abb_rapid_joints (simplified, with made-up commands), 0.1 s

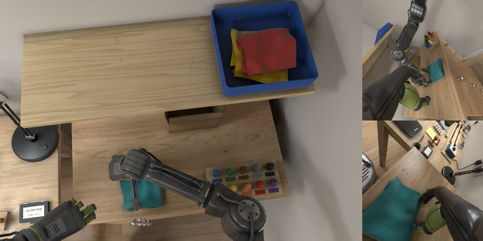R joints 65 20 -75 77 68 -69 -30, 529 -43 26, 10 -32 -94, 17 94 -30, 53, tips 15 13 124, 23 81 126, 6 81 126, -10 40 66, -22 39 59. L joints 71 58 -77 126 73 -46 -12, 420 97 157, 29 -8 -95, -22 96 -15, 35, tips 15 -22 125, 24 -72 125, 6 -72 125, -10 -40 66, -21 -39 59. Torso joints 468. Base. Camera 337 -149 1044, 31 -8 -95, -22 -98 1
T_ROB_R: MoveAbsJ [65.2,19.7,-75.3,77.2,67.9,-69.4,-30.0], v10, fine, tool0;
T_ROB_R: g_MoveTo 52.9;
T_ROB_R: Set_thumb [14.9,12.8,123.9];
T_ROB_R: Set_index [23.4,80.8,125.6];
T_ROB_R: Set_middle [6.2,80.6,125.5];
T_ROB_R: Set_ring [-9.8,40.2,65.8];
T_ROB_R: Set_little [-21.6,39.2,59.1];
T_ROB_L: MoveAbsJ [70.5,57.7,-76.6,125.9,72.9,-45.9,-11.8], v10, fine, tool0;
T_ROB_L: g_MoveTo 35.4;
T_ROB_L: Set_thumb [15.0,-21.7,124.6];
T_ROB_L: Set_index [23.5,-72.0,125.4];
T_ROB_L: Set_middle [6.5,-72.1,125.3];
T_ROB_L: Set_ring [-9.8,-39.8,65.9];
T_ROB_L: Set_little [-21.1,-39.2,59.2];
Set_torso [468.4];
Set_base [0.0,0.0,0.0];

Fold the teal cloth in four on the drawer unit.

T_ROB_R: MoveAbsJ [65.5,20.0,-75.2,78.0,68.0,-70.1,-29.6], v40, fine, tool0;
T_ROB_R: g_MoveTo 53.4;
T_ROB_R: Set_thumb [15.0,12.9,124.0];
T_ROB_R: Set_index [24.0,82.8,125.9];
T_ROB_R: Set_ring [-9.9,40.2,65.6];
T_ROB_R: Set_little [-21.4,39.2,59.1];
T_ROB_L: g_MoveTo 35.3;
T_ROB_L: Set_thumb [15.0,-22.5,123.9];
T_ROB_L: Set_index [23.6,-71.2,126.0];
T_ROB_L: Set_ring [-9.9,-40.2,65.8];
T_ROB_L: Set_little [-20.9,-39.1,59.2];
Set_base [-0.2,0.0,0.0];
